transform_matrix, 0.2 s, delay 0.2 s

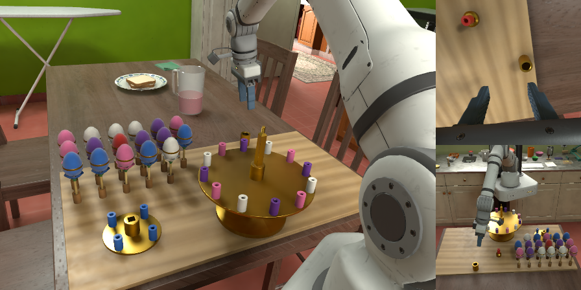R 581 -442 186, -9 -15 -98, 86 -52 0, 53. Base. Camera 77 297 535, 55 -68 -49, -75 -66 7
matrix: 0.510 0.855 -0.091 0.581 0.842 -0.518 -0.150 -0.442 -0.175 0.000 -0.985 0.186; gripper: 0.053
base: 0.000 0.000 0.000

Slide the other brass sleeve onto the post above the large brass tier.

matrix: 0.500 0.866 -0.016 0.600 0.865 -0.500 -0.037 -0.485 -0.040 0.004 -0.999 0.133
